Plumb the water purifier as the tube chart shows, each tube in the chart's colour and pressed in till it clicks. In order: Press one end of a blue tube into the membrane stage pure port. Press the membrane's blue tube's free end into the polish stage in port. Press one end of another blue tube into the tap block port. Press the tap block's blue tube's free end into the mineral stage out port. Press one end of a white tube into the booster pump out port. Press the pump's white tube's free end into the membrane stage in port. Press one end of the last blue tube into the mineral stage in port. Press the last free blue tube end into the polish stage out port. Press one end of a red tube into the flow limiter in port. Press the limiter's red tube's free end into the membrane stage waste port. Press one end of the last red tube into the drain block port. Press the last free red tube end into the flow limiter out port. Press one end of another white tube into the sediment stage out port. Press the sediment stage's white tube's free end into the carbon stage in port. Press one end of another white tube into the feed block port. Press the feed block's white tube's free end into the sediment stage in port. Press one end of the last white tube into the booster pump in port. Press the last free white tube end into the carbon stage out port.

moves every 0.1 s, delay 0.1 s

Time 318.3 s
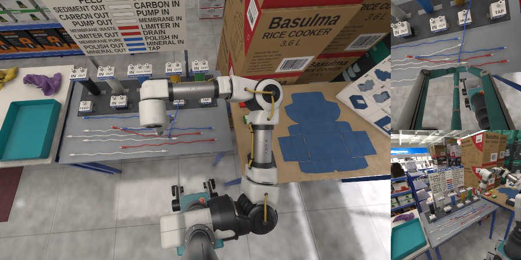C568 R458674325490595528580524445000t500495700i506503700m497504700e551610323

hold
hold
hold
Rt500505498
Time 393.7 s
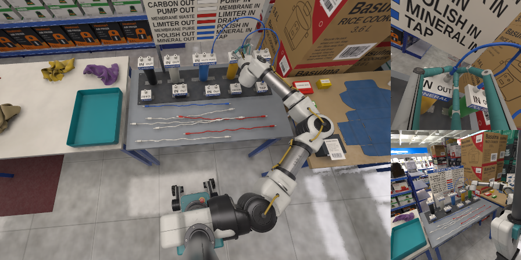C568 R567677451509527596600496492004t500485698i505504696m496503696e609642307

R501511499493500500500e496493503
R501514499493500500500e496495503
R501514499495500500500e496500504
R501516498
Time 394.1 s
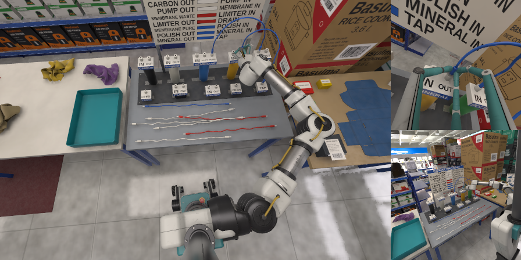C568 R568678451509532594600496492004t500485698i505504696m497503696e609639307

R501516499497500500500
hold
R501512499t500540482i462478475m534479476
hold
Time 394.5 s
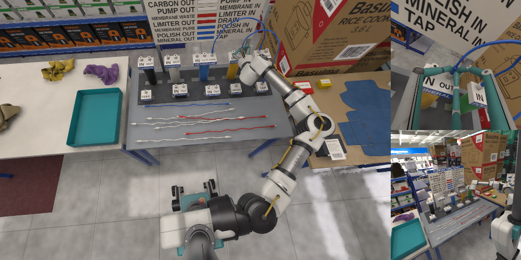C568 R568679451508534594600497492004t500485698i506503697m498503696e609639308

hold
Rt500538483
R503508499
R502504499
R502500499
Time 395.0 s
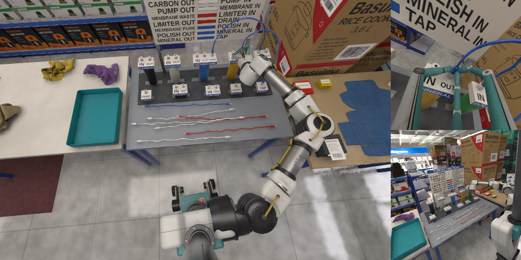C568 R568680451508534594600497493005t500486697i506506697m500505695e609640308

R502496499
R502495498
R502495498
hold
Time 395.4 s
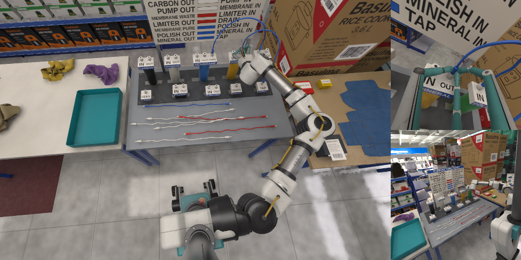C568 R568679450508535593600496493005t500486697i505506697m499505695e609639307

hold
Rt500529488i471481483m526482484
Rt500510497i490493496m509494496
Rt500499500i501500500m500501500
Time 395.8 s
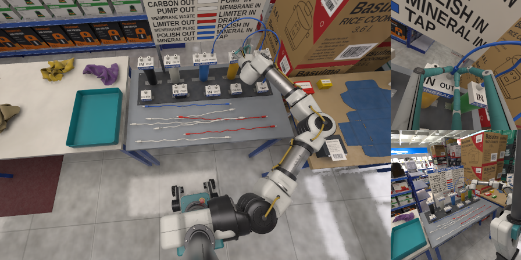C568 R567679449508536593600496493005t500486698i505506697m498505696e609638306

Rt500499500i501501500m499501500
Rt500499500i502501500m499501500
Rt500500499i501501500m499501500
Rt500496499i506503500m494503500
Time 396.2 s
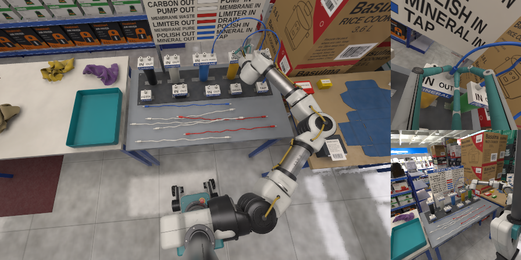C568 R568679449509536593600496492011t500482698i507507697m496506696e609638306

Rt500494500i509504501m489505502
Rt500493502i509503502m488504503
Rt500497502i506502502
R498498497t500501501i503501501m496501501
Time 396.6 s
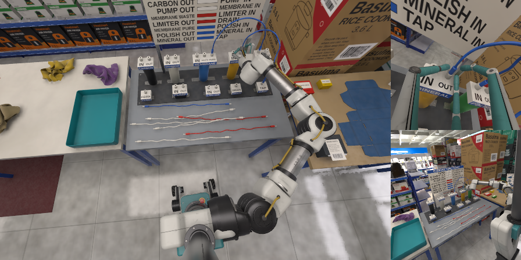C568 R568679450509536593600496492029t500475699i516511699m484510699e609638306

R497494485t500503500i502500500m498501500
R496488471
R495484453498501503500i501500500m499500500
R493482441496502506500
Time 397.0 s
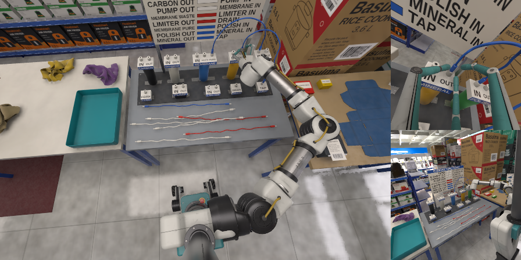C568 R567677444509536593600496492031t500477699i519511699m481511699e611638304

R493485434493504509500e526493470
R492488431491505511500
R490491430489506513500
R487493430488507514500
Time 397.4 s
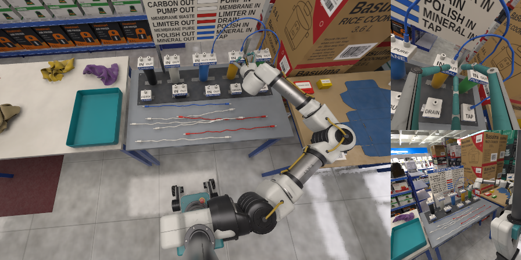C568 R565673423509543590599506488031t500477699i519511699m481511699e620636295

R479496434487508515500
R468499439487509515500
R455504449487510515500e489491513
R445509458487510514500e479488525
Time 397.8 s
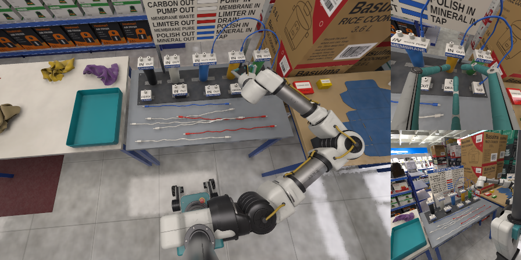C568 R558673402508556583595520477031t500477699i519511699m481511699e624636289

R439511466487510513500e471486533
R437512471487510512500
R436512473488510511500
R435513474488510511500
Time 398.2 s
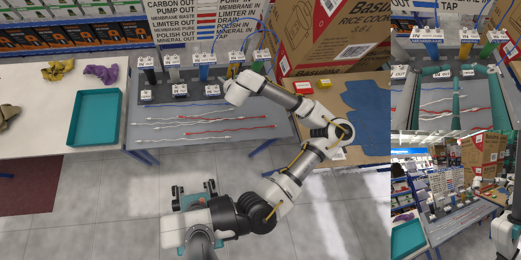C568 R538678390507568573588530463031t500477699i519511699m481511699e615631299

R435514474488510511500
R435514474488511511500e453494534
R436514474489511510500
R435514474489512510500
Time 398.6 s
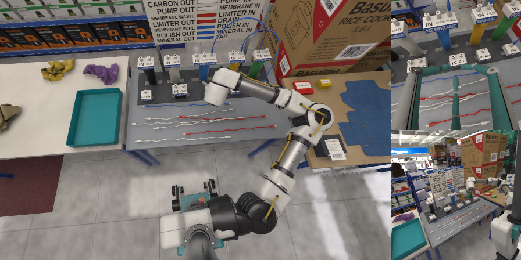C568 R517683381506578562578535449031t500477699i519511699m481511699e600629311

R436514474489512509500
R436514474488512509500
R435513474488512509500
R435514474488513508500
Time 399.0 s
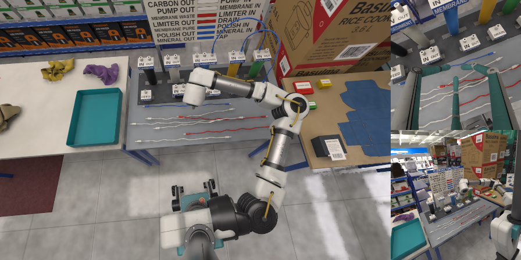C568 R496689373505586551567535434031t500477699i519511699m481511699e582628321

R435514475489513508500
R436514475489513507500
R436514475489513507500e444509510
R436515474488513506500e443510507
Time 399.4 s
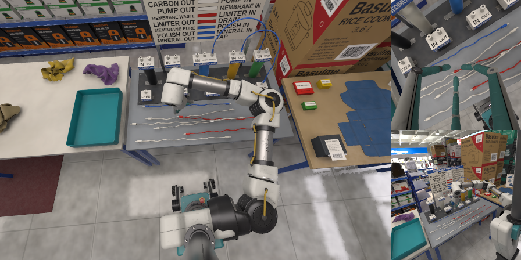C568 R475694364504592538553530420031t500477699i519511699m481511699e563631328

R436515474489514506500e442514505
R436515474489514506500e441516502
R436515475489514505500
R436514475488514505500
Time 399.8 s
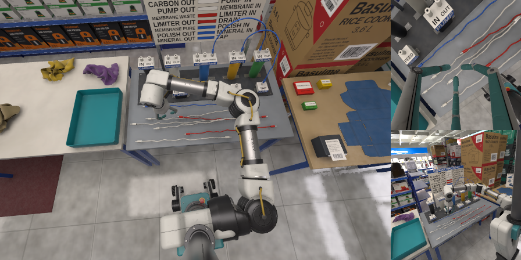C568 R455700355503597525537522410031t500477699i519511699m481511699e543635330

R436516475488514504500
R440522476488514504500
R452535482489514503500
R468547487490513503500
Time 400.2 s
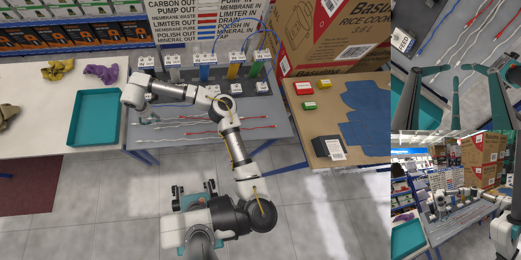C568 R434706346502599510521510403031t500477699i519511699m481511699e523640328

R483550494492511502500
R493544497494508502500
R498528499
hold
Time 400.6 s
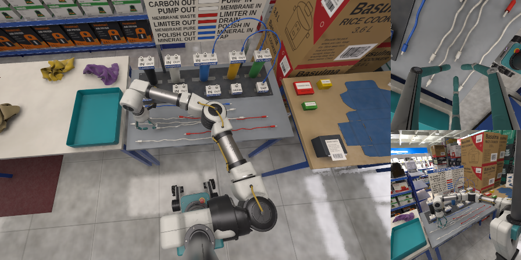C568 R428722344501600500509500400031t500477699i519511699m481511699e515650325

hold
hold
hold
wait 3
R500499499
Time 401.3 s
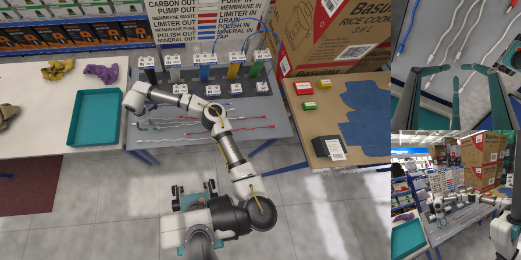C568 R428724344500600500508500400031t500477699i519511699m481511699e516653326

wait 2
R513512503500497500500
R525524506500495500500
R528534506500495500500
R519534504500496500500
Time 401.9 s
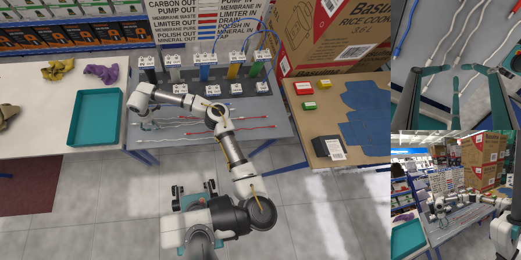C568 R433729345500600500511500401031t500477699i519511699m481511699e520655327

R509524501
hold
R500504499
hold
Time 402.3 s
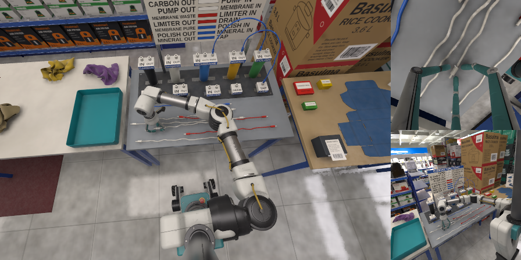C568 R437736346500600500514500401031t500477699i519511699m481511699e524659327

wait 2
Rt500502500i499499500m501499500
Rt500505500i497498500m503498500
hold
Rt500505500i497498500m503498500
Rt500505500i497498500m503498500
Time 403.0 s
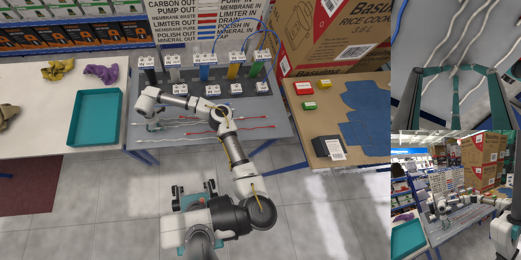C568 R437736346500600500514500401025t500481699i517510699m484509699e524659327

Ri497498500m503498500
Rt500505500i497498500m503498500
Rt500501500i497498500m499500500
Rt500503499i496498499m504498499
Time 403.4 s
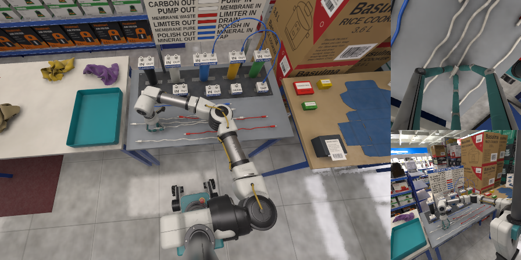C568 R436736346500600500514500401019t500485700i514508699m486508699e524659327

Rt500511496i488493495m513493495
Rt500518493i480488491m522487491
Rt500520492i479486490m519487491
R500500498500500501500i484487492m516487492
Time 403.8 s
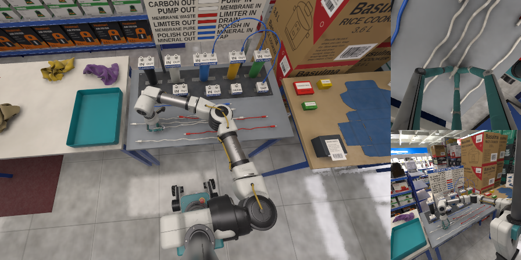C568 R437737346500600500514500401007t500486699i505506696m495506696e524659327

R502500499499500507500t500519493
R504501499498500515500
R506501500497500521500
R506502500496500524500
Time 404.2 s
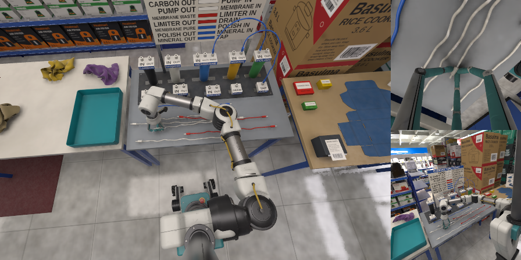C568 R437737346491600499514500401006t500487698i505507696m496507696e529661328

R506502500496500524500
R506503500496500524500
R505504500496500524500
R505504500496500524500
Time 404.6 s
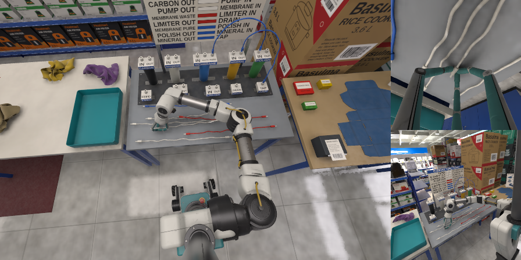C568 R437737346464593495514500401006t500487698i504507696m496506696e547670328

R505504500496500524500
R505505500496500523500
R503504500497500517500
hold
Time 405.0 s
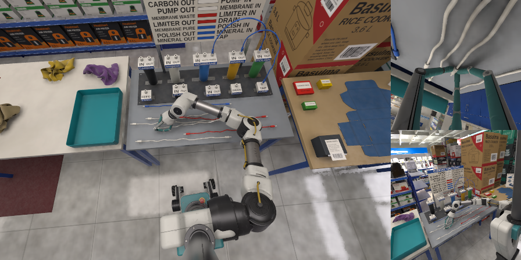C568 R436737346441580491514500401006t500487698i504507696m496507696e562681324

hold
Ri488487494
hold
hold
R499487499506499498500t500529488i476479486m527481485
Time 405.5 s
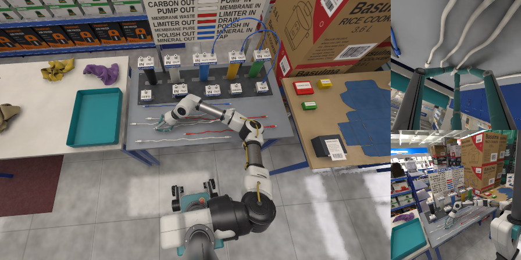C568 R436737346437577490514500401006t500487698i504507696m496507697e565686321

R499473498511497496500t500537482i467474478m536475476
R501461501517495494500t500538482i466474477m537475475
R504459504520493493500i465473476m537474475
R509465511521493491500
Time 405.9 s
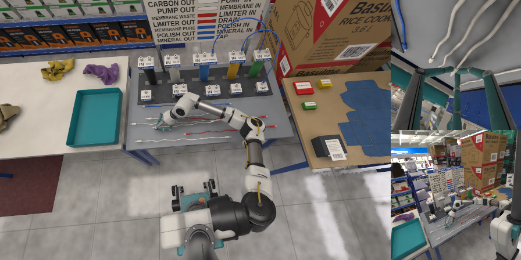C568 R437730346440580497517509402005t500488698i503507696m497507696e565680323

R513473515521492490500
R516478518521492489500
R517480520521492489500
R517481520521492489500
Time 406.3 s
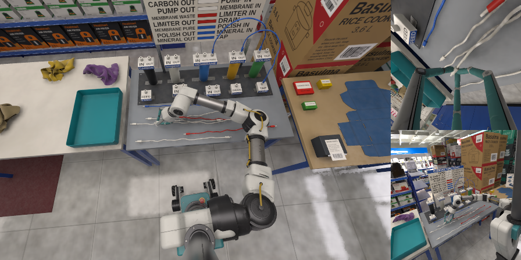C568 R441721352448584512528530409005t500488698i503507696m497507696e566668326

R517482521521492488500
R517483520520492487500
R517482521520492487500
R517483520519492486500
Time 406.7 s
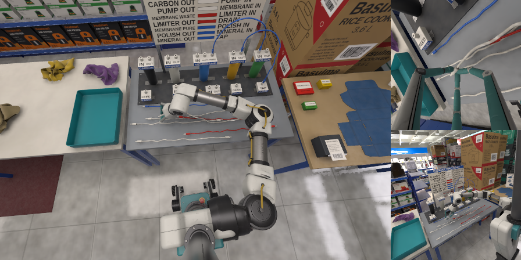C568 R448715360457586528541546421005t500488698i503507696m497507696e567659328

R517482521519492486500
R517483521519492485500
R517483521519492485500
R517483520519492484500
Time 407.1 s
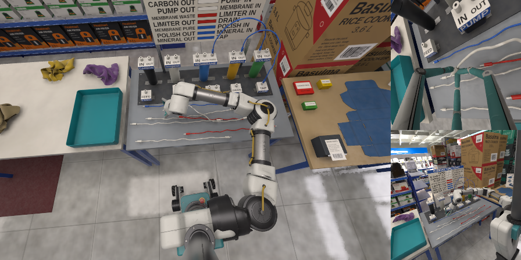C568 R455710368467584543555554436005t500488698i503507696m497507696e567651329

R517484520518493484500
R516484521518493484500
R516484521517493483500
R517483521517493483500i466472476
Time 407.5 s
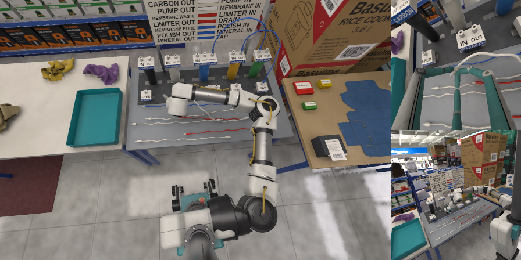C568 R461705377477579557570554453005t500488698i503507696m496507696e566644329

R517484521517494482500
R517484521517494482500e498478498
R516484521516494481500e496479498
R517484521516495481500
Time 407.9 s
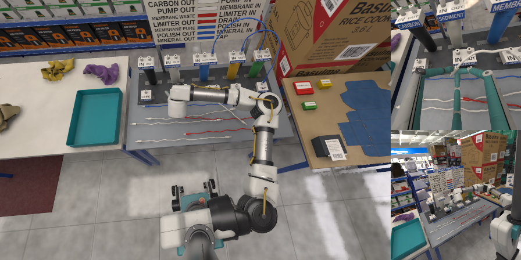C568 R468699385487570570583546469005t500488698i503507696m497507696e565637328

R516486521515495481500
R515490523515496480500
R513494526515496480500
R509501529515497480500
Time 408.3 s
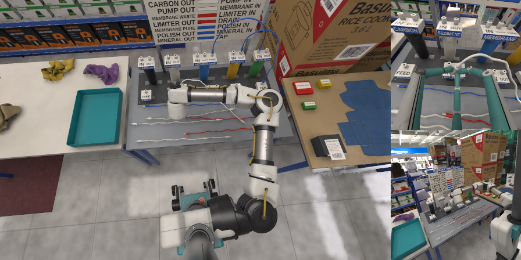C568 R474695394497558581593531481005t500488698i503507696m497507696e563632328

R506506533515497480500
R504512534514498480500
R503516533512498481500
R501518523509498486500
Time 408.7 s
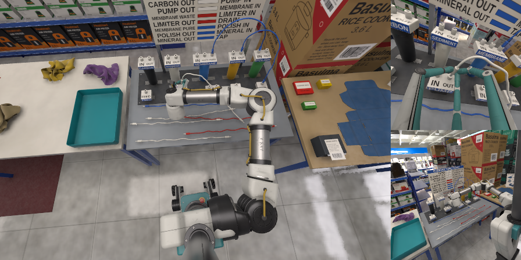C568 R478695405505544590599511488005t500488698i503507696m497507696e557631329

R501518513
R500513504
R500507501501500499500
hold
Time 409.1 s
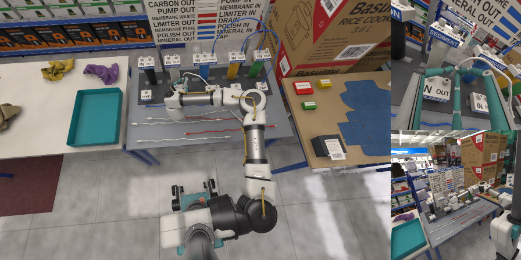C568 R479701412509536593600500490005t500488698i503507696m497507696e552635330

Ri466471476
hold
hold
R498503497498499499500
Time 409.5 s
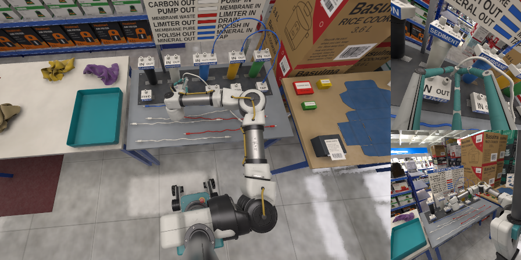C568 R479702412509536593600500490005t500488698i503507696m497507696e551635330

R498507496496499499500
R498510497
R499511498
R499510500499500499500
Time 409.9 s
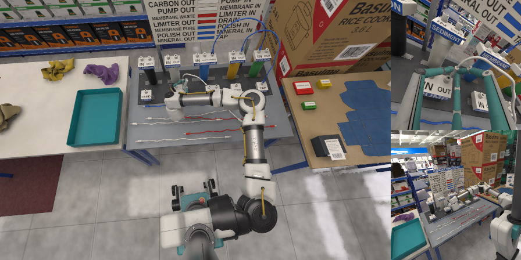C568 R478704412509539592600499491005t500488698i503507696m497507696e551636330

R499508502
R499505501
R499504499
hold
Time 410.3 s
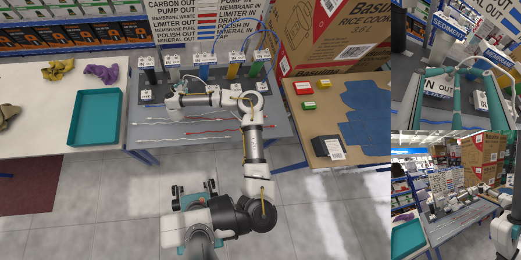C568 R478707412509539592600498491005t500488698i504506696m497507696e551638331

hold
hold
hold
R501505498
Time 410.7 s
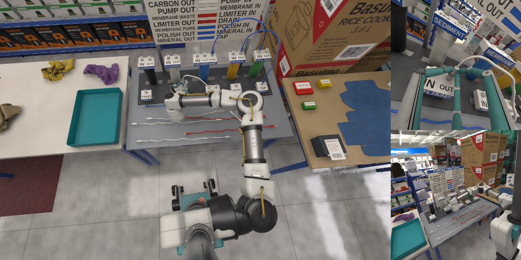C568 R478708412509539592600498491005t500488698i504506696m497507696e550638331

R501509498
R502513498
R501515499i464475476e497507501
R501516499
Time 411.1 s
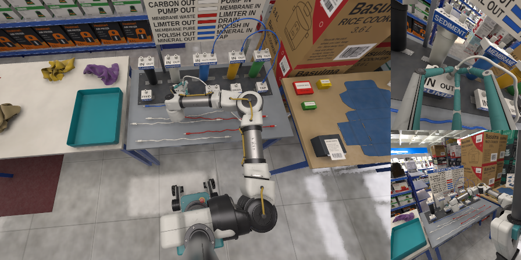C568 R478709412509539592600498491005t500488698i504506696m498506696e550639331

R501518499i463475476
hold
Rm534474476
hold
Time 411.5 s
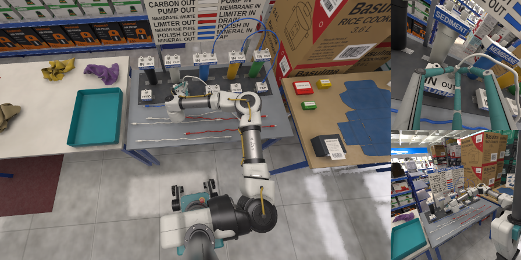C568 R478711413509538592600499491005t500488698i506507696m500507696e549640332

hold
hold
R501506499
R501502499
R501499499
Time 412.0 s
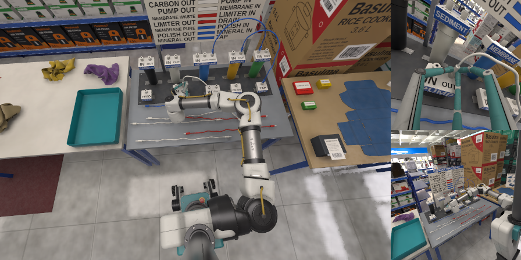C568 R478711413509538592600499491005t500488698i507507697m500507696e549641332

R501496499
R501495499
hold
hold
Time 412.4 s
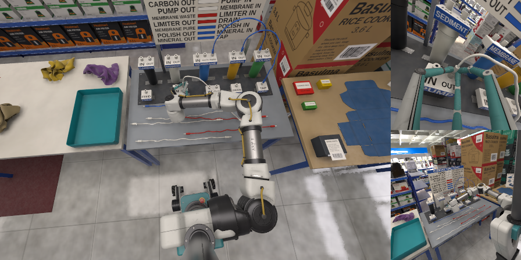C568 R478711411509539591600498491005t500488698i506507696m499507696e550639331

Rt500528488i470480483m527480483
Rt500510497i489493496m510493496
Rt500499500i501500500m500501500
Rt500499500i501500500m499501500
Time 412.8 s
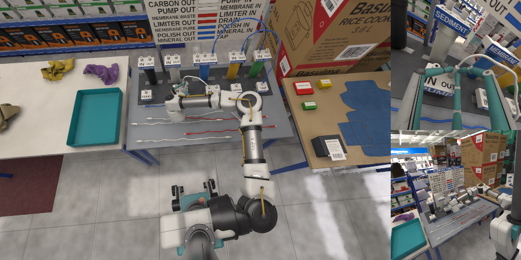C568 R479710411509540591600498491006t500487698i506507697m498507697e550639330

Rt500499499i502501499m499501499
Rt500499499m499501499
Rt500495500i505502501m494503500
Rt500492501i508503502m488504502
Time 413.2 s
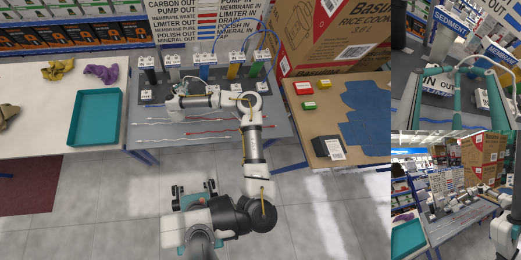C568 R479710411509539592600498491012t500484698i508508696m496508697e550639330

Ri509502502m488503502
Rt500498501i507501502m491501502
R498499496
R497494485
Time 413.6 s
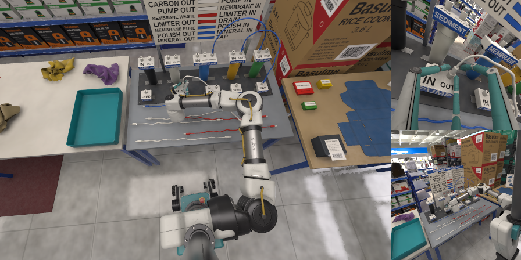C568 R479710411509539592600498491030t500477699i518511699m483511699e550639330

R496487470m499500500
R496478454498499499500m499500500
R496472444495499498500
R496468438491498496500
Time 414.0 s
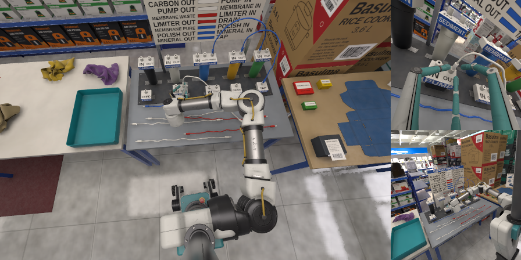C568 R478706401508540591600498492031t500478699i519511700m481511699e551636330

R496466437488498495500e505468494
R497468439487497495500
R497471446488497495500
R498480462
